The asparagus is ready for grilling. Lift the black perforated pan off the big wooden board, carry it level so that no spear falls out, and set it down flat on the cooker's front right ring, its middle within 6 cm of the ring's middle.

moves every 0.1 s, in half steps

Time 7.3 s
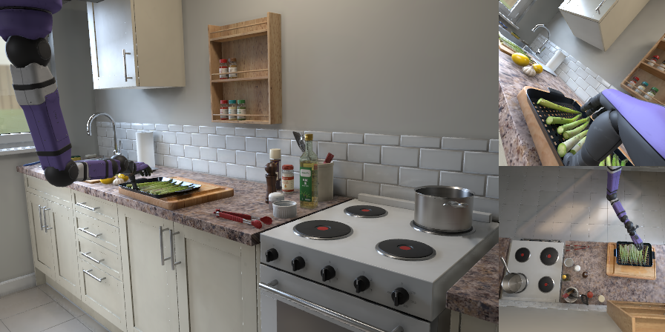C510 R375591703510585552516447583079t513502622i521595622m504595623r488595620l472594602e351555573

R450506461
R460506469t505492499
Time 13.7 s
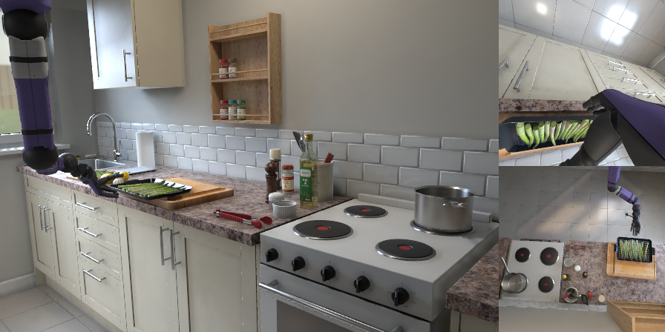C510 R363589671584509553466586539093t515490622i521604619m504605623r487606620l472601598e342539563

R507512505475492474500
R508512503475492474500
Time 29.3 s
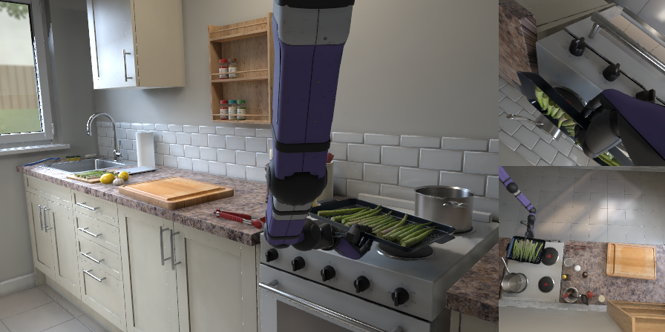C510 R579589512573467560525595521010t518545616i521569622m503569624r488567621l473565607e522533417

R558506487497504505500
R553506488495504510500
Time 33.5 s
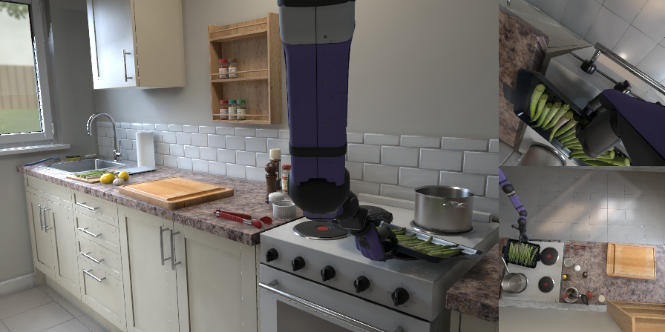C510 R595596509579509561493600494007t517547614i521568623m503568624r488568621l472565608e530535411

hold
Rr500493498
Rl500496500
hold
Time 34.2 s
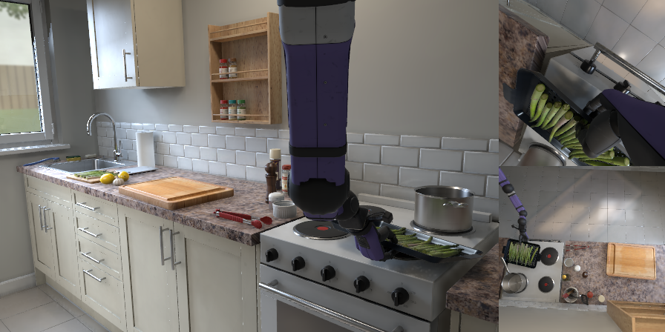C510 R595596509579509561493600494007t517547614i521569623m503568624r487568621l472566608e530535411

R499496496500500513500t500498500i500502500m500502500r500502500l500502500
R498498494500500513500t500497500i500503500m500503499r500503499l500502500
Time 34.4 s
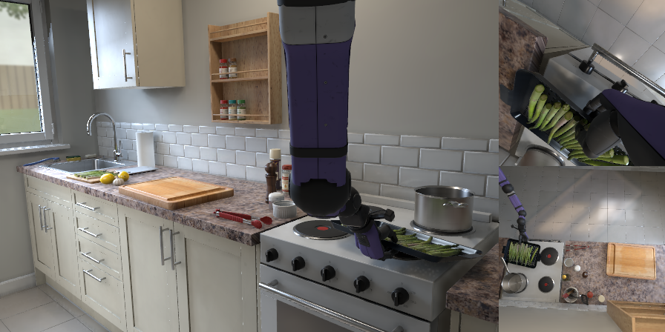C510 R595595508578514561488599494012t517544615i521571623m503571625r487570621l472569608e530535410

R499498496499500514500t500497500i500503500m500503499r501503499l500502500
R499494498499500514500t499482504i500511500m500508499r501510499l500508499
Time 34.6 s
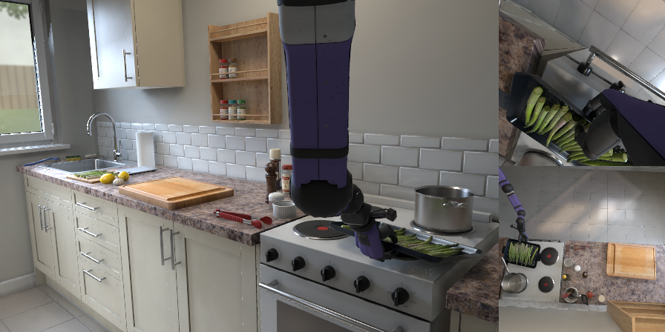C510 R594596508577518561483598493015t517543615i521573623m503572624r488572620l472572608e531536409

Rt498477506i500511500m500508499r500509499l500508499
Rt499480505i500506500m500505499r500505499l500508498
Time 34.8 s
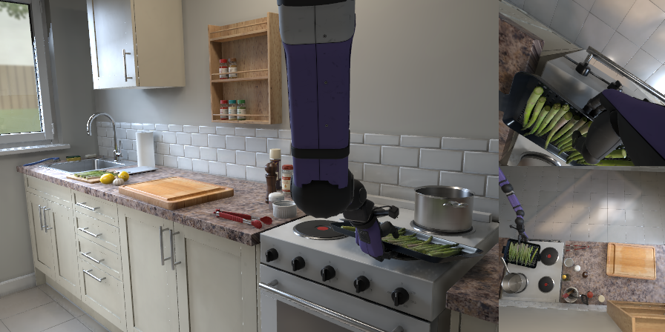C510 R594595508577520561480598493035t516529619i521580623m503578623r488579620l472580607e531536409

R500498500t499488503i500499500l501506498
Ri500497500m501500500
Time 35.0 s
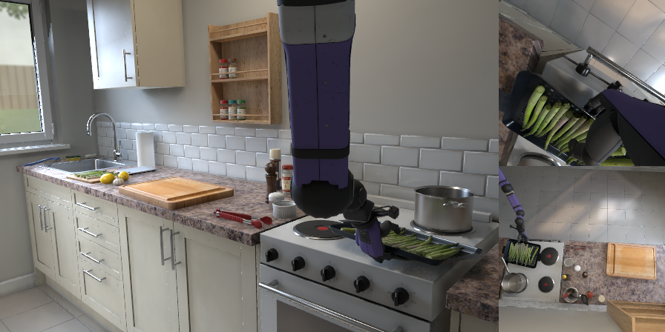C510 R594595508577520561480598493047t515520621i521581623m503581623r488581619l473585606e531536409

Rt500497501l501500500
Rt500497500i500499500r499499500l500499500
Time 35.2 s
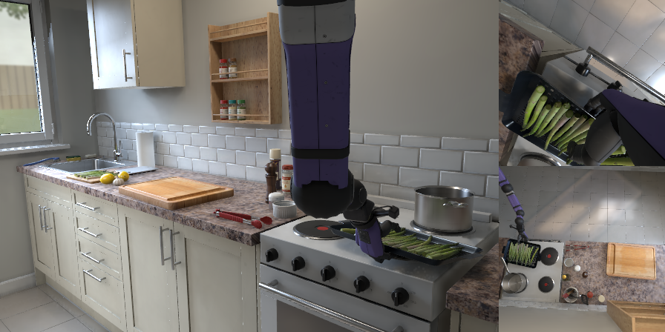C510 R594595508577520561480598493049t515517622i521581623m504581623r488582619l473586605e531536409

Rt500489500i500509500m500508500r499508500l499507498
R500498500t500483500i500518498m500518499r500514500l499513495
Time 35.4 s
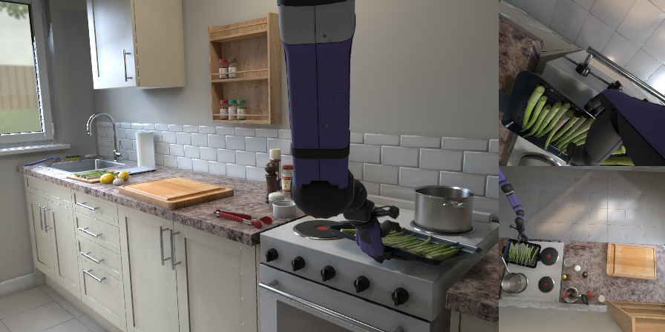C510 R594595508577520561480598493055t515513622i521584623m504583623r487584619l473588605e531536408

R499498498i500517497m500519499r500515499l500512495
R500498497t500492500i500510497m500508500r500509499l500508496
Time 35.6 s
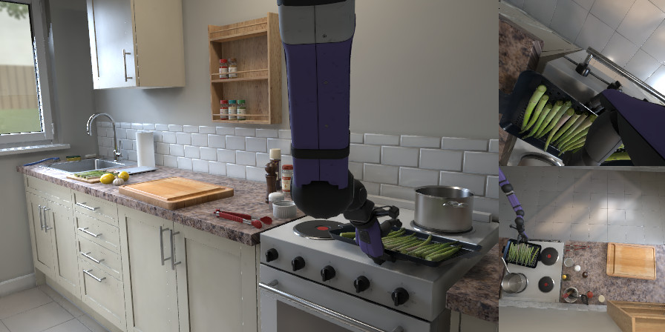C510 R594595507577520561480598493081t515502622i521598621m504597623r487596619l473598600e531536408

R496500495m500499500r500504500l499500500
R493502492i500503499r500499501l499496502
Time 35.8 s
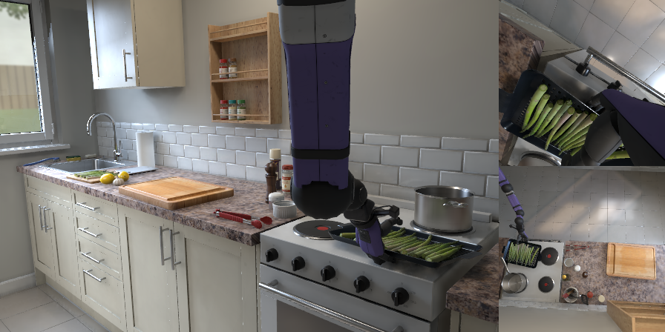C510 R594595507577520561480598493084t515500622i521599620m504598623r487599619l472600599e531536408

R489502491i500502499
R491502492i500501499
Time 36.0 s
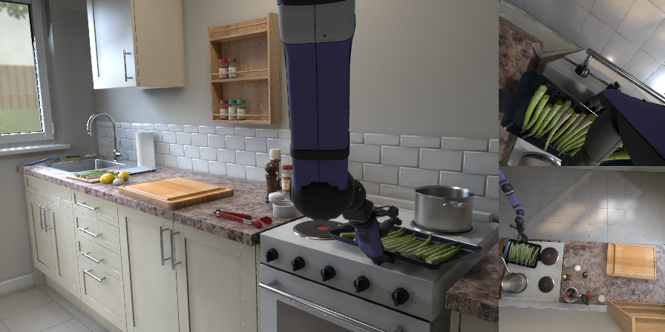C510 R593595506577520561480598493084t515499622i521599620m504596623r487599619l472596601e530536407

R491502492r500497500
R492500494i501500500
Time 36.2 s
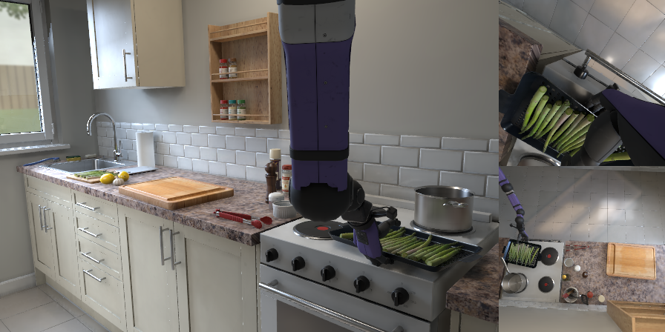C510 R593595506577520561480598493084t515499622i521598620m504596623r487599619l472596601e530537406

R491500492i500498501r500496500
R492498494i500496501r500496501
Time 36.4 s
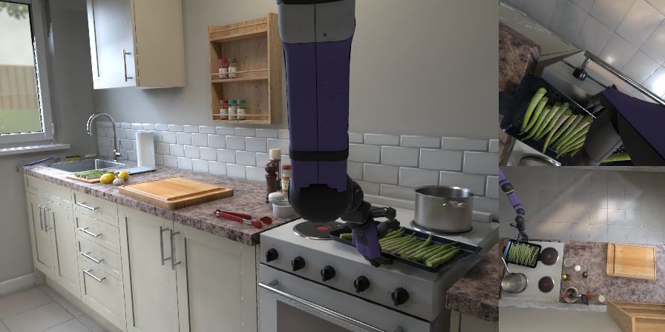C510 R592595505577520561480598493083t515499622i521597620m504597623r487598619l472596601e529537405

R492498494i500493502
R490498495i500492502
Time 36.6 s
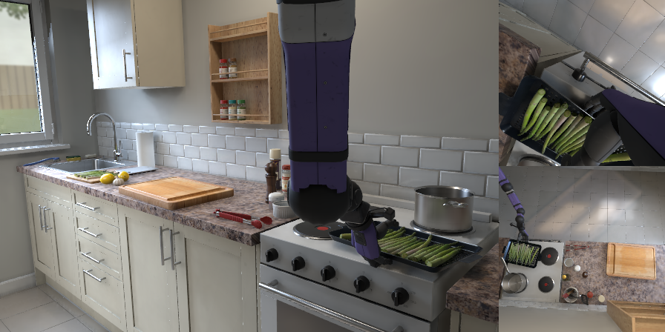C510 R591595504577520561480598493083t515499622i521596621m504597623r487598619l472596601e529537404

R487498491502500499500i500492502r500496501
R480496486505500496500i499491501m500499501
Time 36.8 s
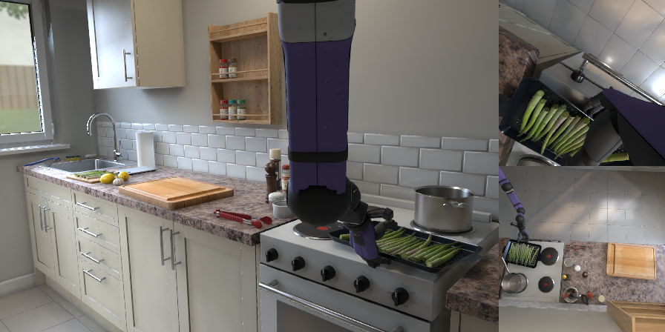C510 R589595503577520561480598493082t515499622i522594622m504597623r487595620l472596601e528537403

R469492476506500495500r500501500
R460488469505500493500
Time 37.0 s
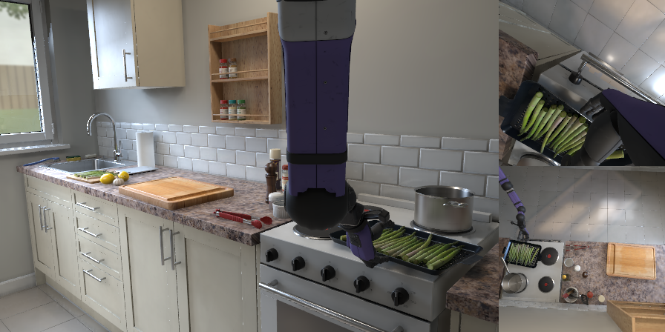C510 R586594501577517561482598495078t515499622i521587623m504596623r487594620l472596601e527538400

R452486462505500493500i500504500
R450482461505500493500i500509499m500500499
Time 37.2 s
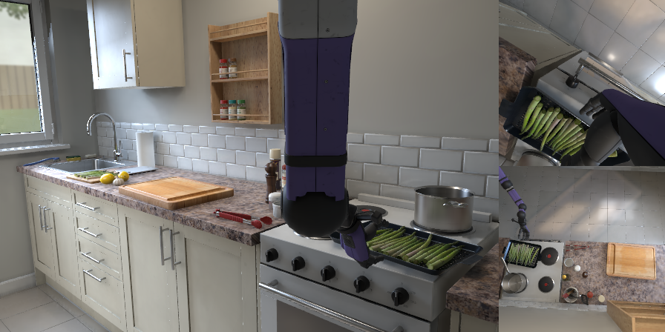C510 R583593498577515562484599496077t515499622i521586623m504596624r487596620l472596601e525539394

R455482463505500493500i500508499
R464482473505502493500i500505499
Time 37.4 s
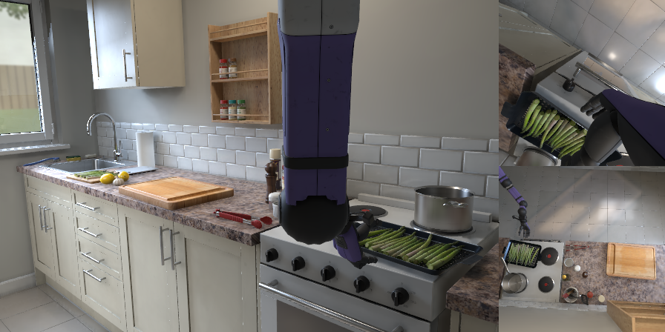C510 R577591494578513562486599498080t515499622i521592622m504596623r487596620l472596601e524540389

R478488484503502495500
hold
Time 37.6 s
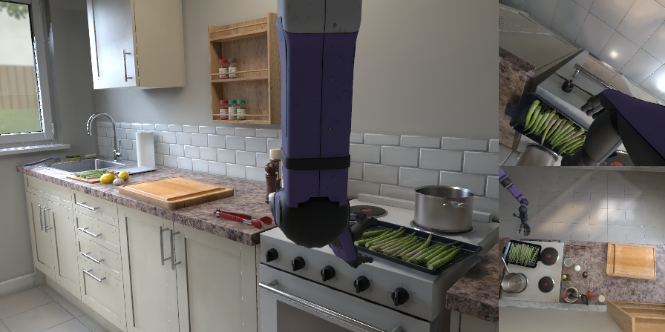C510 R574589492578509562488599500082t515499622i521595621m504596623r487596620l472596601e524540388

R500500497
hold
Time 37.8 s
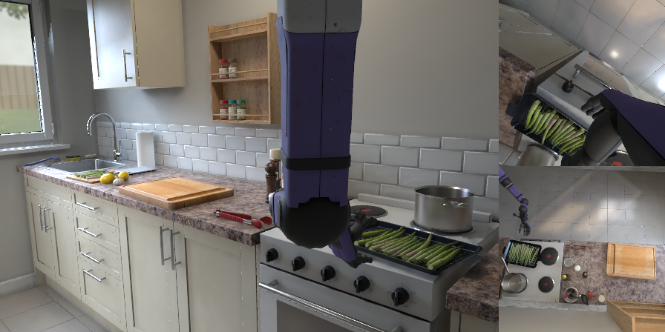C510 R574589491578509562489599500082t515499622i521595621m504596623r487596620l472596601e524540387

hold
R500500500
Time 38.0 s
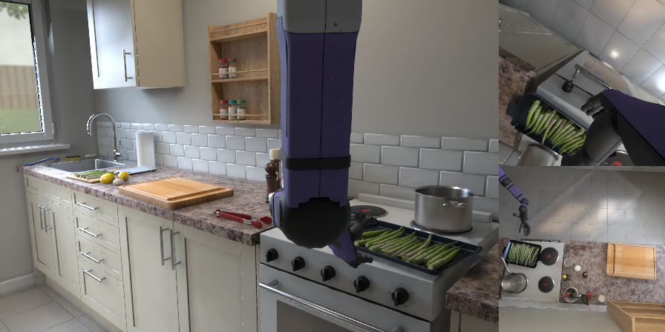C510 R574589491578509561489599500082t515499622i521595621m504596623r487596620l472596601e524540387

hold
hold
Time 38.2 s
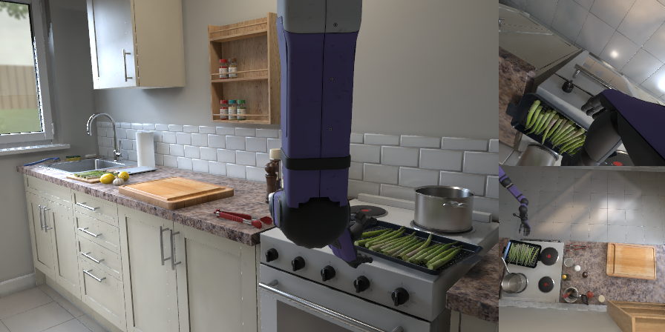C510 R574589491578509561489599500082t515499622i521595621m504596623r487596620l472596601e524540387

hold
hold
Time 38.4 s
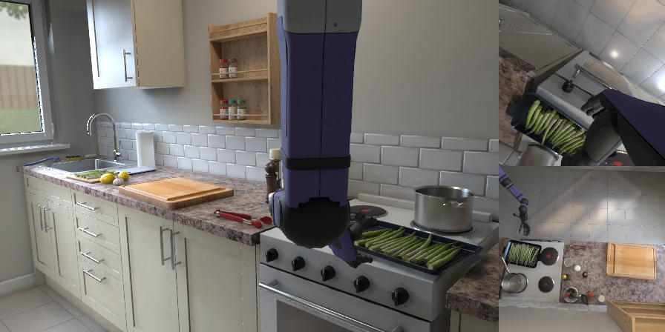C510 R574589491578509561489599500082t515499622i521595621m504596623r487596620l472596601e524540387

done
